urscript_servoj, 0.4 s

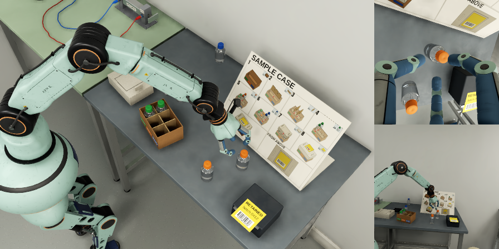R joints 40 36 84 8 29 57, 513 -433 130, 33 -28 -90, -23 -95 21, 42, tips 0 -29 147, 25 14 146, -25 15 147. Torso joints 287. Base. Camera -41 -926 1217, 35 48 -80, 80 -60 -1
servoj([0.6918, 0.6310, 1.4693, 0.1378, 0.5041, 0.9930])
rq_move(179)
set_thumb([0.000, -0.029, 0.147])
set_index([0.025, 0.014, 0.146])
set_middle([-0.025, 0.015, 0.147])
set_torso([0.287])
set_base([0.000, 0.000, 0.0000])

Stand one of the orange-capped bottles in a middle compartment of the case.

servoj([0.7045, 0.6624, 1.4168, 0.1277, 0.5087, 1.0165])
